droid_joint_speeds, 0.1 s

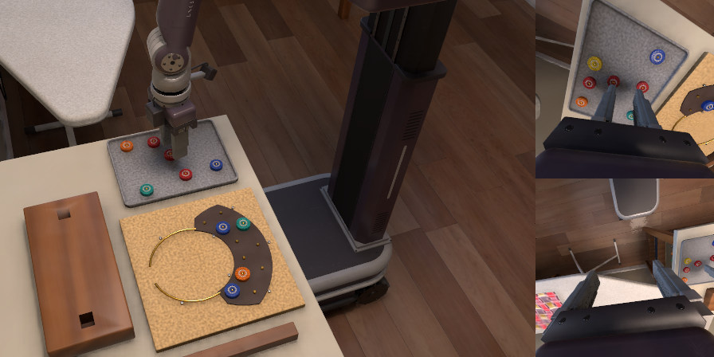R joints -10 26 23 128 -1 3 10, 318 -146 234, 0 0 -100, 0 100 0, 94. L joints -3 58 38 70 -2 14 19, 451 168 58, 0 1 -100, -25 97 1, 32. Torso joints 930. Base. Camera 639 991 924, -29 -60 -75, -93 36 7

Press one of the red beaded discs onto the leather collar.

[0.00, 0.00, 0.00, 0.00, 0.01, 0.00, -0.01, 0.00, -0.14, 0.17, -0.05, -0.15, 0.00, 0.02, 0.14, 0.66, 0.000, 0.000, 0.000, 0.00]
